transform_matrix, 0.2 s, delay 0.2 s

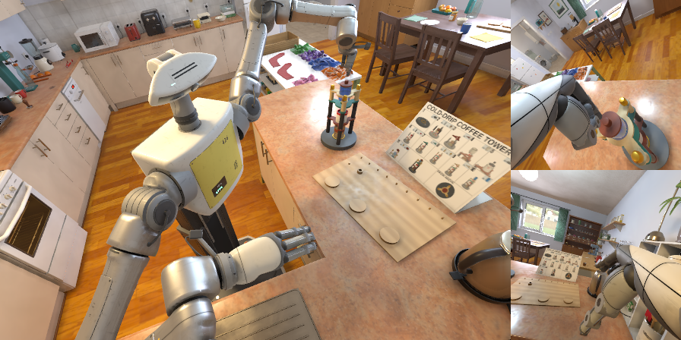R 410 -167 417, 18 61 -77, 74 43 52, 104, tips 9 -10 133, 25 112 135, 7 113 135, -11 113 131. L 354 748 402, -3 0 -100, 0 -100 0, 0, tips 23 -49 88, 18 -57 136, 7 -48 81, -11 -43 72. Base. Camera 529 -396 927, -40 58 -71, 88 45 -13
right matrix: -0.651 0.737 0.182 0.410 0.662 0.433 0.612 -0.167 0.372 0.519 -0.770 0.417; gripper: 0.104; thumb: 0.009 -0.010 0.133; index: 0.025 0.112 0.135; middle: 0.007 0.113 0.135; ring: -0.011 0.113 0.131
left matrix: 0.999 0.004 -0.032 0.354 0.004 -1.000 -0.002 0.748 -0.032 0.002 -1.000 0.402; gripper: 0.000; thumb: 0.023 -0.049 0.088; index: 0.018 -0.057 0.136; middle: 0.007 -0.048 0.081; ring: -0.011 -0.043 0.072
base: 0.000 0.000 0.000

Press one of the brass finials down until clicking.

right matrix: -0.651 0.737 0.182 0.410 0.661 0.433 0.613 -0.166 0.373 0.519 -0.769 0.417
left matrix: 1.000 0.005 0.000 0.357 0.005 -0.998 0.058 0.730 0.000 -0.059 -0.998 0.397; thumb: 0.023 -0.048 0.086; index: 0.018 -0.051 0.135; middle: 0.007 -0.047 0.080
